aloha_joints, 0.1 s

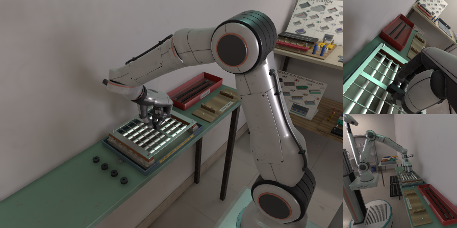R joints -3 18 106 -64 78 94, 591 -116 935, 1 -2 -100, -3 -100 2, 8, tips 21 50 176, 33 79 178, 8 79 177, -14 61 79, -31 59 72. Torso joints 477. Base. Camera 2 470 1570, 53 -62 -58, -77 -64 -2
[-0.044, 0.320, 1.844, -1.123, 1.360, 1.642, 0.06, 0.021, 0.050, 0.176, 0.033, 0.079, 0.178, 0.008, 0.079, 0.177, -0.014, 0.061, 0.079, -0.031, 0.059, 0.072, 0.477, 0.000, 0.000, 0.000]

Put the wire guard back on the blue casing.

[-0.043, 0.318, 1.849, -1.123, 1.355, 1.645, 0.00, 0.024, 0.074, 0.168, 0.031, 0.066, 0.173, 0.008, 0.068, 0.172, -0.014, 0.061, 0.079, -0.030, 0.059, 0.073, 0.477, 0.000, 0.000, 0.000]
